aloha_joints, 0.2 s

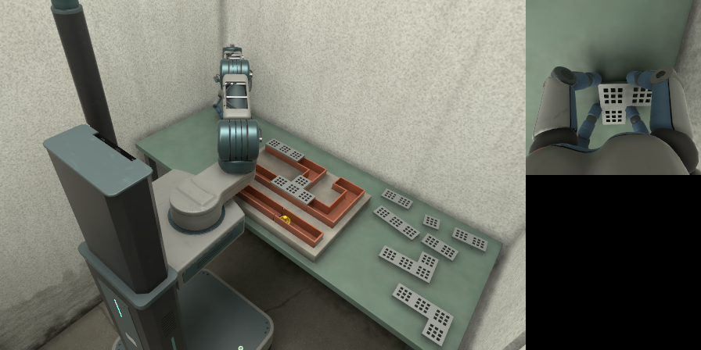R joints 1 -45 67 43 0 70 94, 614 369 20, 0 0 -100, 63 -78 0, 66, tips 0 -40 156, 43 0 157, 0 45 157, -43 0 157. Torso joints 565. Base. Camera -384 -527 857, 61 43 -66, 62 -78 6
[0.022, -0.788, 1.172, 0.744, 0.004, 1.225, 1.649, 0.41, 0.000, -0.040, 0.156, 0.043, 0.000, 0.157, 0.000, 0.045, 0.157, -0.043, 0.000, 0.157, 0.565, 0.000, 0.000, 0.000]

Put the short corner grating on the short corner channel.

[0.074, -0.839, 1.111, 0.769, 0.005, 1.262, 1.570, 0.32, 0.000, -0.035, 0.154, 0.028, 0.000, 0.153, 0.000, 0.028, 0.152, -0.030, 0.000, 0.153, 0.565, 0.000, 0.000, 0.000]
